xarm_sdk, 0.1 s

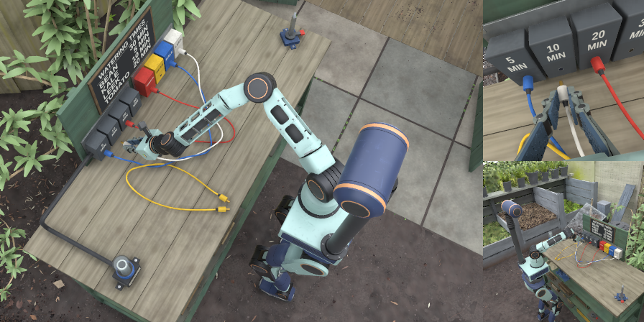R 737 99 83, 71 0 -70, 0 -100 0, 18. Base. Camera 65 707 1777, 15 -40 -90, -89 -46 6
arm.set_servo_cartesian([737.2, 99.1, 82.6, 179.8, -45.2, 0.0])
arm.set_gripper_position(110)
base.move(0.0, 0.0, 0.0)

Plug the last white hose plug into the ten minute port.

arm.set_servo_cartesian([744.2, 95.5, 87.5, 179.8, -45.3, -0.2])
arm.set_gripper_position(2)
